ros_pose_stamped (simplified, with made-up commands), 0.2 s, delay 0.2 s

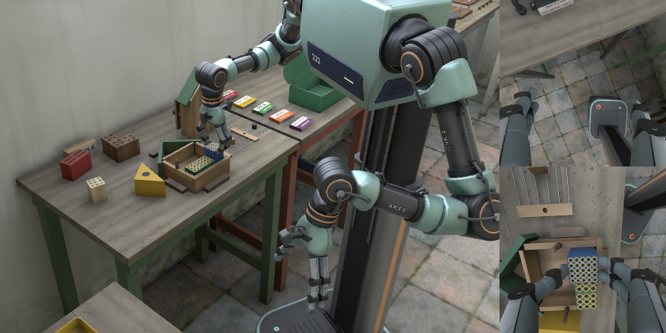R 292 -343 953, -1 0 -100, -42 91 1, 38, tips 0 -27 145, 12 28 146, -12 28 146. L 386 312 1031, 25 0 -97, 0 -100 0, 126, tips 0 75 145, 12 -74 147, -12 -74 147. Base. Camera 816 919 1801, -38 -74 -56, -90 44 3
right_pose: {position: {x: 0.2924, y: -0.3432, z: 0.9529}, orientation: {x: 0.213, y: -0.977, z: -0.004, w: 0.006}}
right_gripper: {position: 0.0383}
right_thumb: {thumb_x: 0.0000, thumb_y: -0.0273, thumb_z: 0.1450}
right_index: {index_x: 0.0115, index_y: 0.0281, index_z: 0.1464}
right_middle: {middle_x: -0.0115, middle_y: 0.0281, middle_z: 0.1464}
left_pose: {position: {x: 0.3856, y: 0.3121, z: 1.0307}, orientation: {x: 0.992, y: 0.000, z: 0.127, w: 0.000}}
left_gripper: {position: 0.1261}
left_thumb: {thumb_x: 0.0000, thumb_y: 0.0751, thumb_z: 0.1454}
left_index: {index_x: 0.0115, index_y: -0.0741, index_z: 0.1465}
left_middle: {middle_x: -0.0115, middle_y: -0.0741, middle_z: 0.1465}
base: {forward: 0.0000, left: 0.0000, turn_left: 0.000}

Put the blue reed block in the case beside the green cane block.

right_pose: {position: {x: 0.2891, y: -0.3412, z: 0.9268}, orientation: {x: 0.213, y: -0.977, z: -0.003, w: 0.006}}
right_gripper: {position: 0.0234}
right_thumb: {thumb_x: 0.0000, thumb_y: -0.0093, thumb_z: 0.1391}
right_index: {index_x: 0.0115, index_y: 0.0141, index_z: 0.1425}
right_middle: {middle_x: -0.0115, middle_y: 0.0141, middle_z: 0.1425}
left_pose: {position: {x: 0.3857, y: 0.3122, z: 1.0306}, orientation: {x: 0.992, y: 0.000, z: 0.127, w: 0.000}}
base: {forward: 0.0002, left: 0.0001, turn_left: 0.000}
